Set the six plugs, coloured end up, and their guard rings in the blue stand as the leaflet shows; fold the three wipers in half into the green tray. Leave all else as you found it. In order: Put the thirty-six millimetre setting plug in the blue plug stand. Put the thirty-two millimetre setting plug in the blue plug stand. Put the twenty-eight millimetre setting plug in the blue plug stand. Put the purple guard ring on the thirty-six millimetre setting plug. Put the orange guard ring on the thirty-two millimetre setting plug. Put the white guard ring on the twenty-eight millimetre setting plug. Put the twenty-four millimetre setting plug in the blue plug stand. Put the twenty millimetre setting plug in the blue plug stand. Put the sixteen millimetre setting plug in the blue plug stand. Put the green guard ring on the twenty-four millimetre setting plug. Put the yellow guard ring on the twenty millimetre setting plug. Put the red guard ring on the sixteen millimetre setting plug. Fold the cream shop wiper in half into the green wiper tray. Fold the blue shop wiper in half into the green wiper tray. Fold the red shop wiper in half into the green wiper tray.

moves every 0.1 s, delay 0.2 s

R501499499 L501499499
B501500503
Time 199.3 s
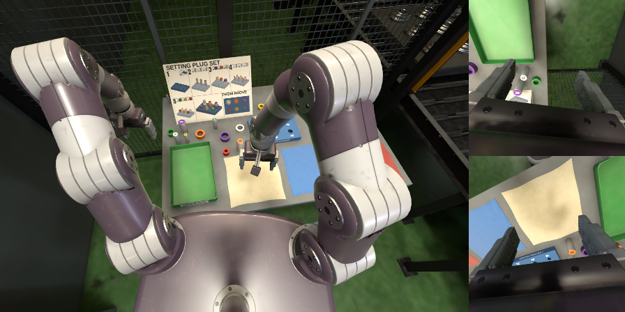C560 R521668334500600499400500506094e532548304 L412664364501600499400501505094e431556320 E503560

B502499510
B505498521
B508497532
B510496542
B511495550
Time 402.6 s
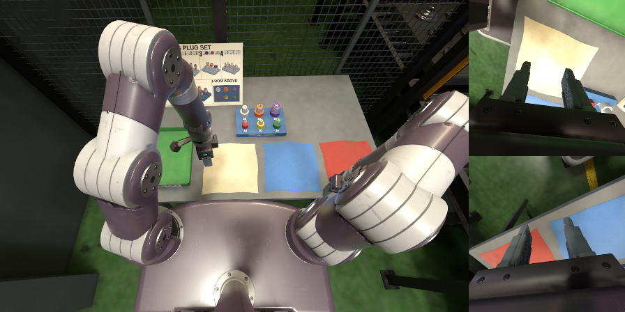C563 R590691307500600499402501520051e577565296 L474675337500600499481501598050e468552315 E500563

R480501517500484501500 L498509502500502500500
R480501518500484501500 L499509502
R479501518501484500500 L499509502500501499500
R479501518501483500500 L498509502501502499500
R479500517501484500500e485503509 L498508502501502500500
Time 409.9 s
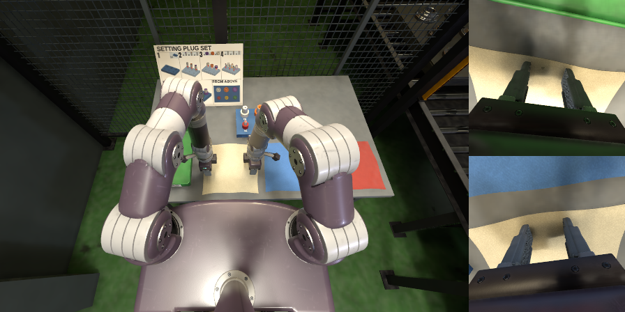C563 R522725348500600500502500400047e528601327 L470724347500600499499501600048e469597340 E500563

R500502500501500500497
L500502500501500500497
R500502500501500501497
L500501501500500500497
R500502501501500500497
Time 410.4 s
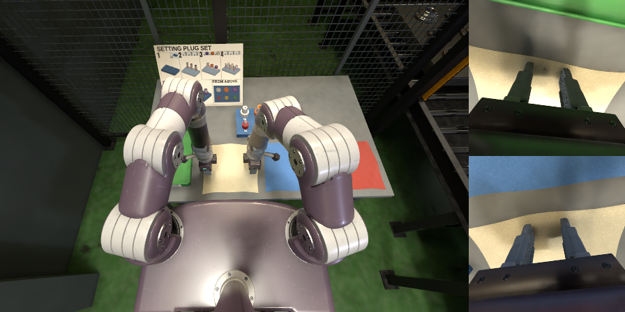C563 R522725348500600500502500400041e528601327 L470724346500600500498500600042e469597340 E500563

L500502501501500500497
R500502501501500500497
L500501500501500500497
R500502500501500501497
L500502500500500500497
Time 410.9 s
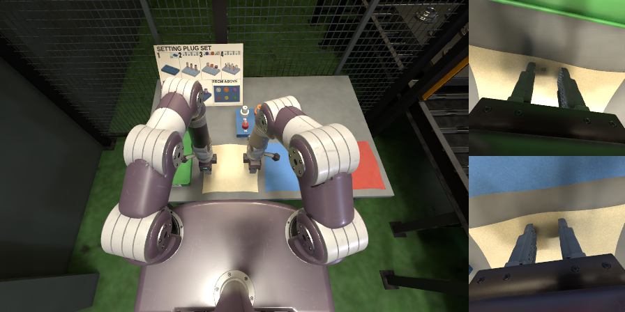C563 R522725348500600500501500400036e528601327 L470724347500600500498500600034e469597340 E500563

R500502501501500500497
L500502500501500500497
R500502501501500500497
L500501499500501500497
R500502500501500501497
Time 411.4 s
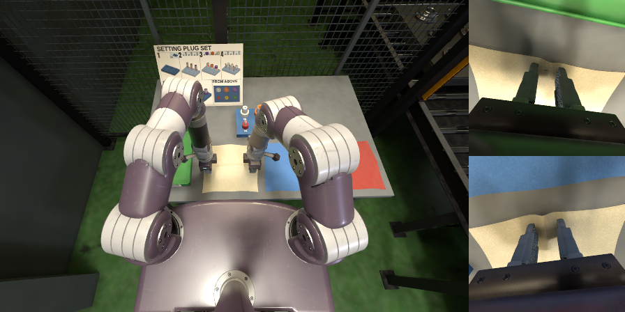C563 R522725348500600500501500400029e528601327 L470724347500600500498500600029e469597340 E500563

L500502499500500500497
R500502500501500500497
L500502498500500500497
R500502501500499500497
L500501499500500500497
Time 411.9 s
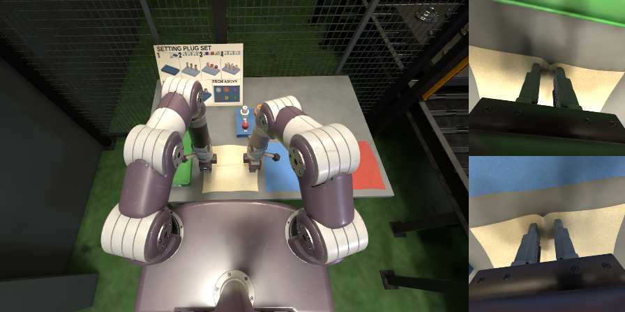C563 R522725348500600500501500400025e528601327 L470724347500600500498500600022e469597340 E500563

R500502500501500500497
L500502498500500500497
R501502499501500500497
L500502498500500500497
R500502499500500501497
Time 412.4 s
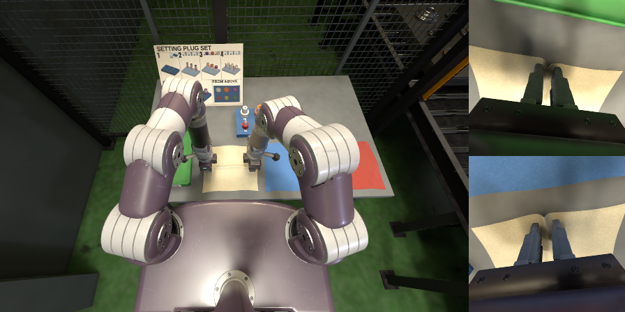C563 R522725348500600501501501400017e528600327 L470724347500600501498499600017e469597340 E500563

L500502498500500500497
R501503499500500500497
L500501499499500500497
R501502499500500500497
L500502498500500500497
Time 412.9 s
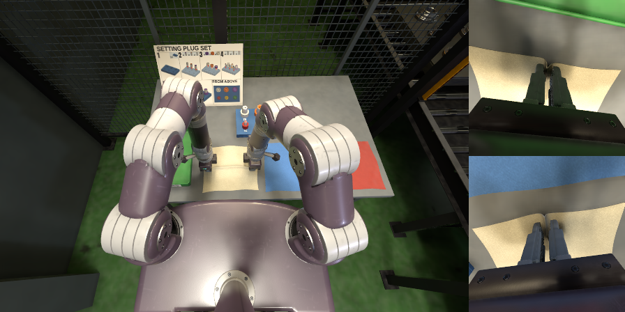C563 R522725348500600501501501400013e528601327 L470724347500600501498499600010e469597340 E500563

R501502498500500500497
L499501498500500500497
R501502497500499499497
hold
R501503497
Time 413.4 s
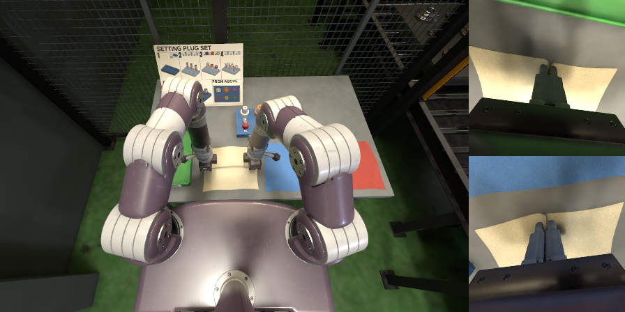C563 R522725348499600501501501400002e528600327 L470724346500600501498499600002e469597340 E500563

L500502498
L500502498500500500508
R501502497499500500508
hold
hold
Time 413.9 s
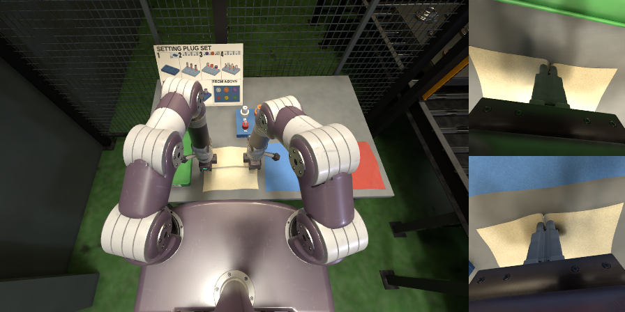C563 R522725349500600501502501400002e528600327 L470724346500600501498499600003e469597340 E500563

R501503497500500500500 L500501498
hold
hold
hold
R501502497 L500502499
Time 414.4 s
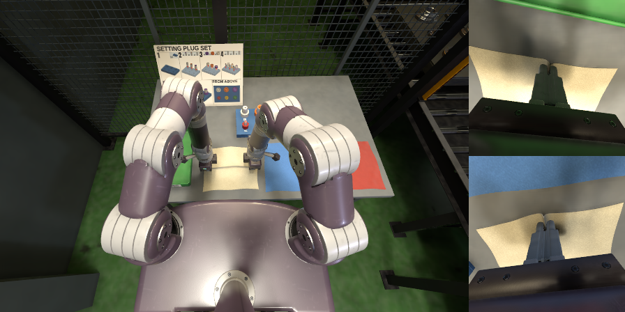C563 R522725349500600501502501400003e528600327 L470724346500600501498499600003e469597340 E500563

hold
hold
R501503497 L499501498
hold
hold
L500502499
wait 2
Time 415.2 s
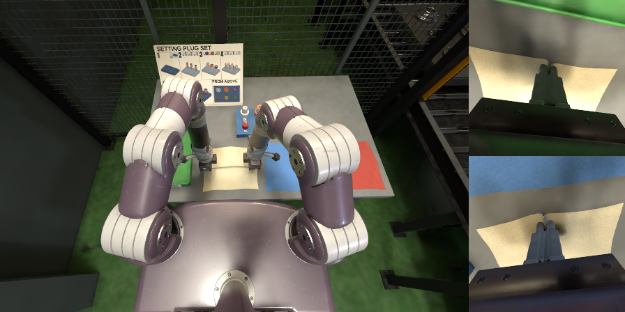C563 R522725349500600501502501400003e528600327 L470724346500600501498499600003e469597340 E500563

hold
R501499497499500500504 L500498498500500500504
R501495497 L500494498
R500489498 L500488499
R500483499 L500484499
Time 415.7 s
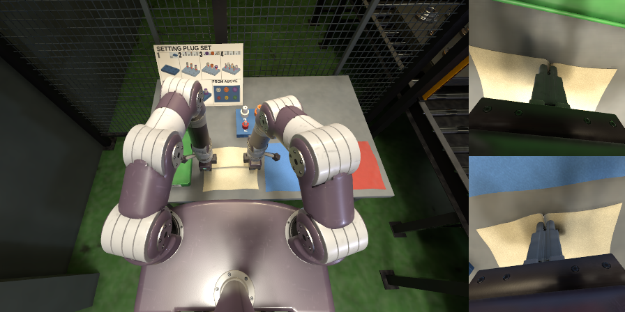C563 R522724348500600500502500400002e528599326 L470723346500600501498499600003e469596339 E500563

R500479498 L500479498
R501476499 L500475498
R500472499 L500472499
R500470499 L499471499
R500469499 L499469499
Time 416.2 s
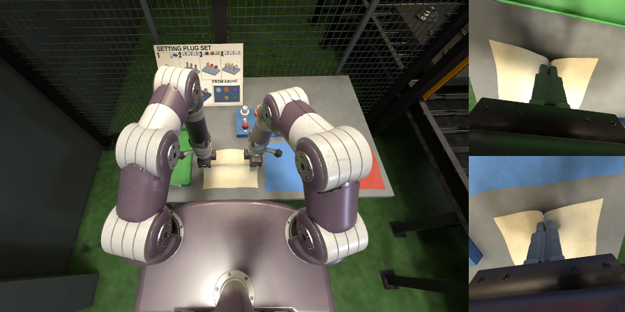C563 R522712348499600501501501400002e529589324 L470712346500600501498499600003e468585336 E500563

R500468499 L500468499
R501468499 L500468499
R501469499 L500469499
R500472499 L500472499
R500475499 L500475499
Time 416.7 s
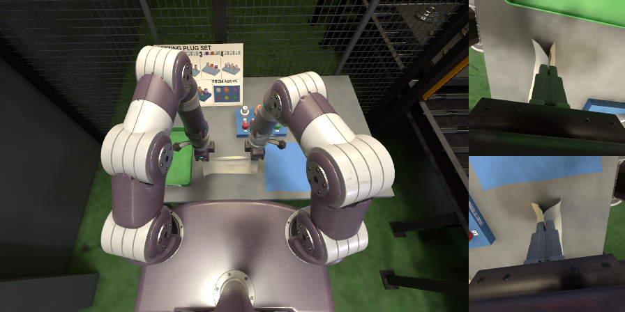C563 R522695348499600501502501400002e531574318 L470695346500600501498499600003e467569330 E500563

R500478499 L500478499
R501482499 L499482499
R500486499 L499487499
R500490499 L500490499
L500495499
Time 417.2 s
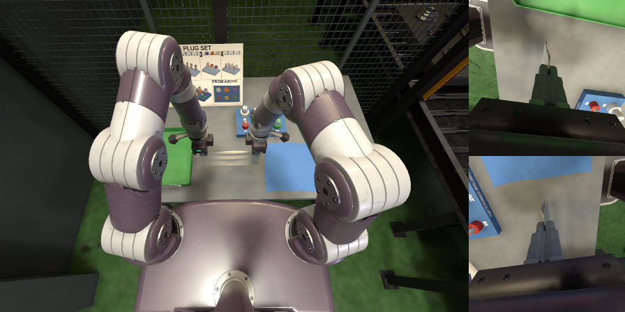C563 R522685348500600501502501400002e532566314 L470684346500600501498499600003e465560324 E500563

hold
hold
hold
L500499499
hold
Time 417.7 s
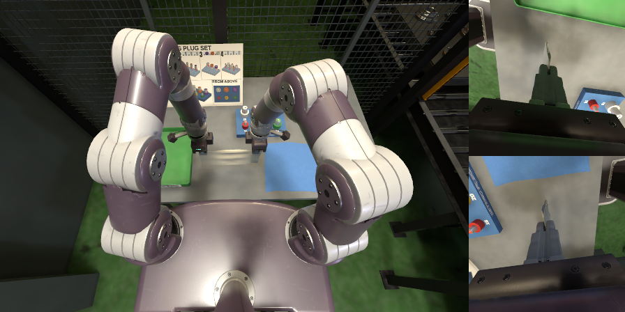C563 R522684348500600500502500400002e532565313 L470683346500600500498500600003e465559324 E500563

hold
hold
hold
hold
hold
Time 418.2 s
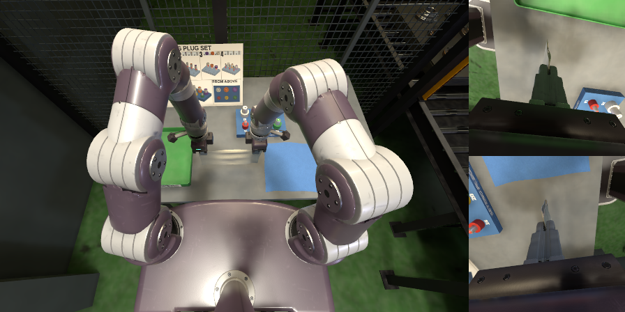C563 R522684348500600500502500400002e532565313 L470683346500600500498500600003e465559324 E500563

hold
hold
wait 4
B501500506
B504501515
B507502525
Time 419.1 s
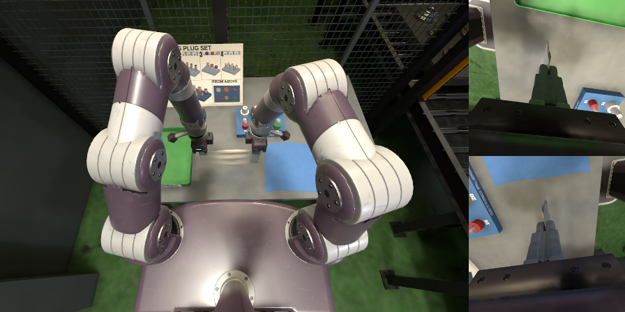C563 R522684348500600500502500400002e532566314 L470683346500600500498500600003e465559324 E500563

B509502535
B511502544
B514503553
B516504560
B517505566
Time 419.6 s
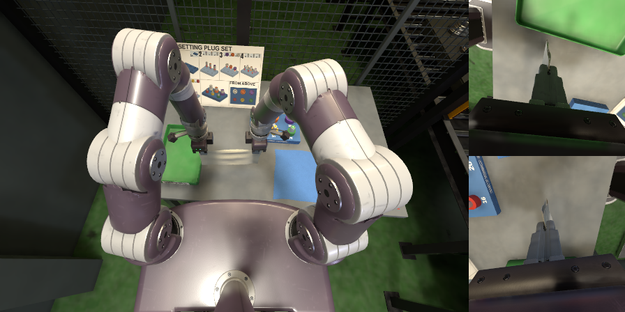C563 R522684348500600500501500400002e532566314 L470683346500600500498500600003e465559324 E500563

B518505572
B519505576
B520506580
B521506581
B521506581
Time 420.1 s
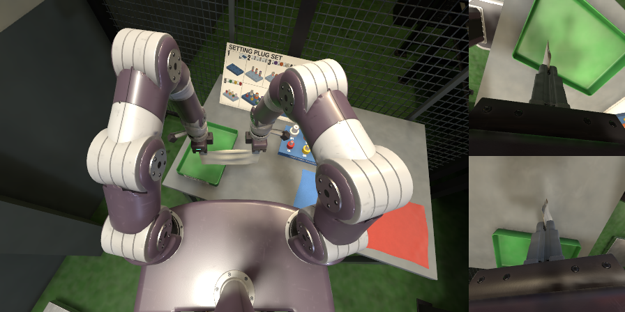C563 R522684348500600500501500400002e532566313 L470683346500600500498500600003e465559324 E500563

B520506579
B519506577
R500498498 B519505574
B518504569
B516504563
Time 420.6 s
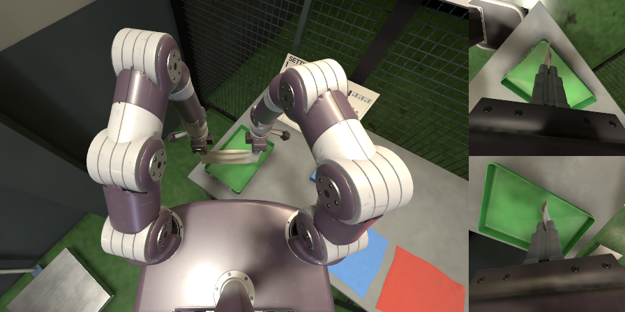C563 R522683348500600500501500400002e532565313 L470683346500600500498500600003e465559323 E500563

L500499499500500501500 B514504556
B512503549
B510502540
B508502529
B505501520
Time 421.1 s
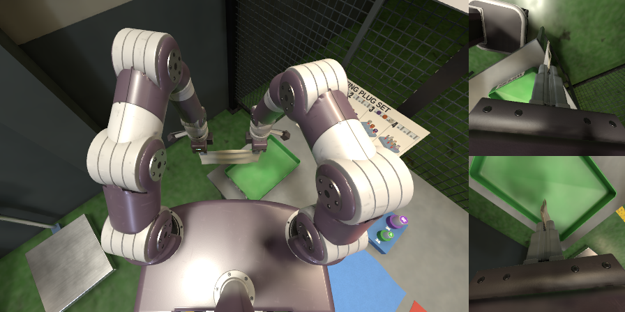C563 R522683348500600500501500400002e532565313 L470683346500600500498500600003e466559323 E500563

B502501510
hold
hold
hold
hold
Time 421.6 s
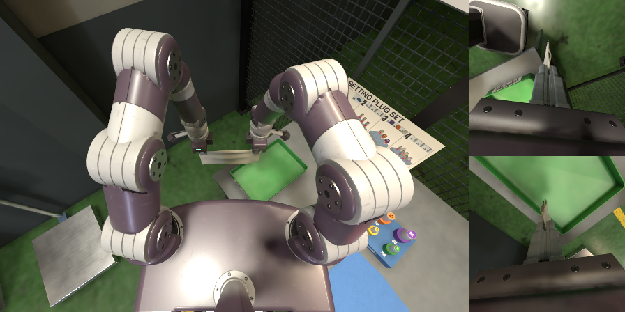C563 R522683348500600500501500400002e532565313 L470683346500600500498500600003e465559324 E500563

hold
hold
hold
hold
hold
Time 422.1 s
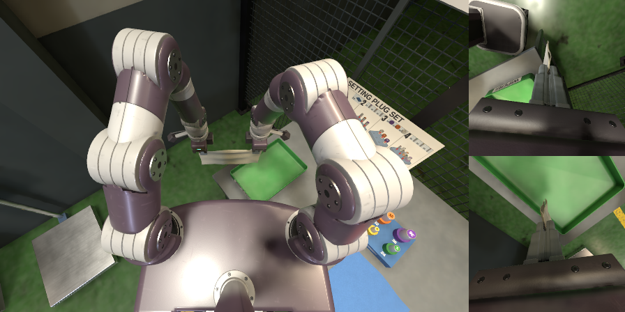C563 R522683348500600500501500400002e532565313 L470683346500600500498500600003e465559324 E500563

R507499500500496500500 L508500495500497500500
R516498501500493500500 L516500491500493500500
R525499502500491499500 L526500486500490500500
R530499502500489499500 L533499483500489499500
R531499502500489499500 L534499482499489499500
R530499502500489499500 L534500482499490499500
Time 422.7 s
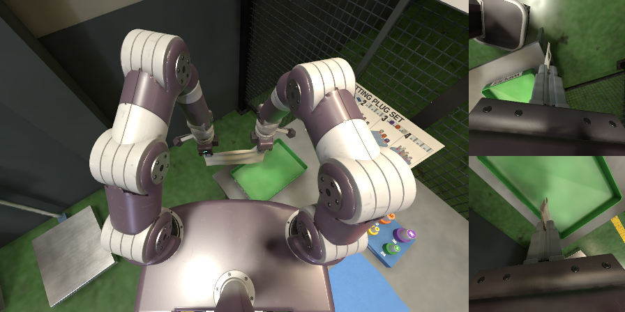C563 R530683349500600500513500401002e538565314 L478683342499600501487499599003e473559321 E500563

R527500502500490499500 L532500482500490499500
R525500501500490499500 L531500483500490499500
R524500500501491499500 L530500484500491499500
R523499499501492499500 L529500484499491499500
R522499499500492500500 L528499484499491499500
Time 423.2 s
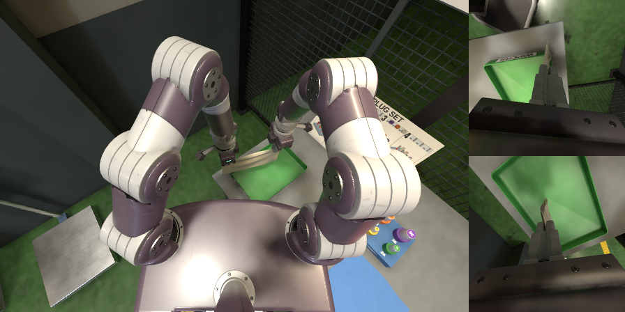C563 R545683350500600500532500405002e546565315 L495683333499600501469499595003e485559315 E500563

R521500499500492500500 L527499484500492499500
R519500498500493499500 L525500485500493499500
R517500497500493499500 L523501485499493500500
R516500496500494499500 L522500486499494500500
R515500496500494499500 L521500486500494499500
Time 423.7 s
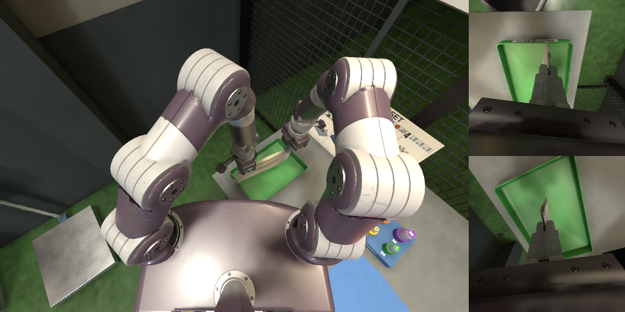C563 R556684350500600500545500411002e552565315 L509684326500600500455499589002e495560308 E500563

R514500495500494499500 L519501486500494499500
R513500494500495500500 L518501486500495499500
R512500494501496500500 L516501486500496500500
R511502494501496499500 L515503487500496500500
R510511493500496499500 L514511488499496499500
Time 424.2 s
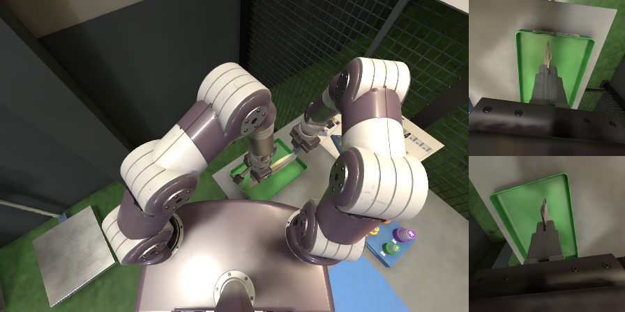C563 R564684347499600500554500416002e557565314 L520684319500600501446499584002e501562302 E500563

R508520493 L512520488499497499500
R506521495500498500500 L508521491
R504516496 L505517493500499499500
R501508497 L501509496
hold
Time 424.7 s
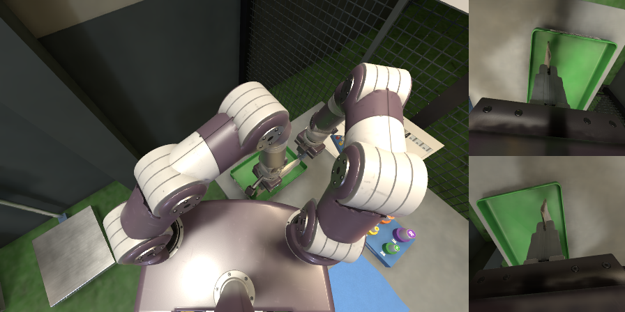C563 R569693344499600499559500419002e561572317 L526692314499600500442500581002e508569301 E500563

R499499499
L499499498
hold
hold
hold
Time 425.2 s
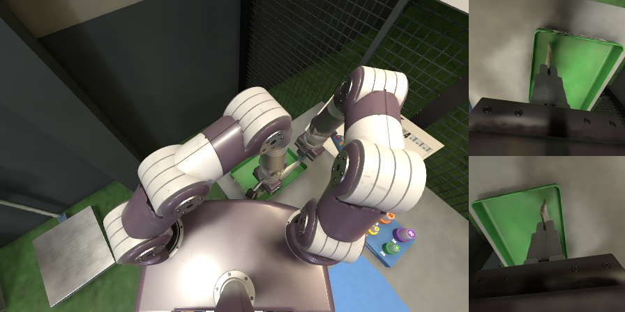C563 R569694344500600500559500419002e561572318 L527694313500600500441500581002e509570301 E500563

hold
hold
hold
hold
hold
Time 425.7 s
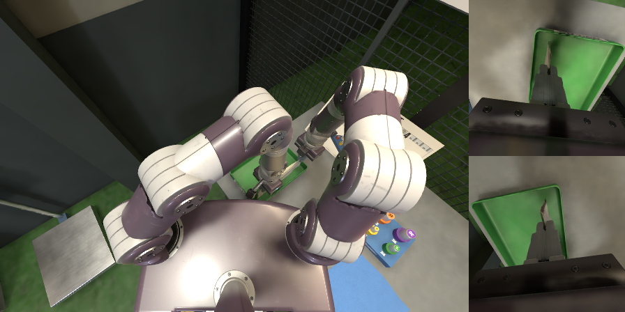C563 R569694344500600500559500419002e561572318 L527694313500600500441500581002e509570301 E500563

hold
hold
hold
hold
hold
